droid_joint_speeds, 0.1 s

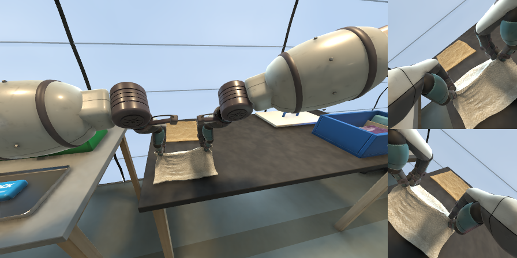R joints -6 134 43 126 72 -49 75, 696 -154 83, 0 -1 -100, 99 16 -1, 0, tips 22 51 152, 29 71 155, 6 69 153. L joints 134 41 -88 122 62 -81 74, 700 29 87, 0 0 -100, -99 16 0, 0, tips 21 -51 152, 27 -69 154, 5 -67 153. Torso joints 253. Base. Head -11 29. Camera 275 -18 407, 86 -17 -48, -20 -98 0

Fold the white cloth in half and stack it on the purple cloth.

[0.12, 0.00, 0.03, -0.04, 0.22, -0.03, -0.16, 1.00, 0.000, 0.000, 0.000, 0.000, 0.000, 0.000, 0.000, 0.000, 0.000, 0.08, -0.01, 0.09, -0.04, 0.13, -0.07, -0.06, 1.00, 0.000, 0.000, 0.000, 0.000, 0.000, 0.000, 0.000, 0.000, 0.000, 0.000, 0.000, 0.000, 0.00, 0.00, 0.00]
